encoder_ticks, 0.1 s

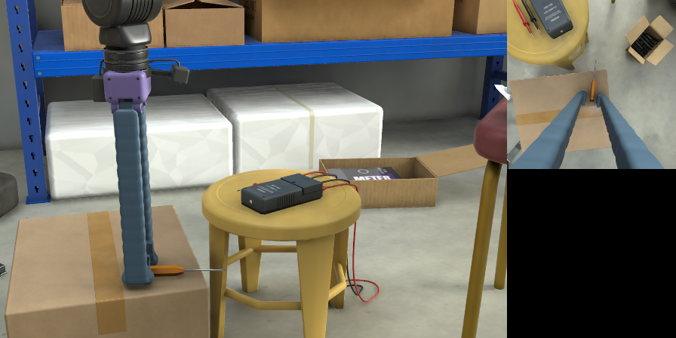R joints 9 102 31 0 47 -40, 909 -133 224, 0 0 -100, -52 85 0, 36. Torso joints 48. Camera 279 608 700, 47 -82 -32, -87 -49 0
2145,3214,2401,2045,2580,1593,36,48

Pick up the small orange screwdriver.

2146,3212,2410,2047,2572,1591,36,48
